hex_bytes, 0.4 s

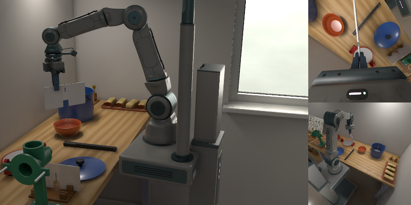R -417 441 1546, 0 100 0, 58 0 -82, 2. Base. Camera 1590, 0 31 95, 100 -1 0

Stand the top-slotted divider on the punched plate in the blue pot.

AFD3788127FF8044EEFFF800800800
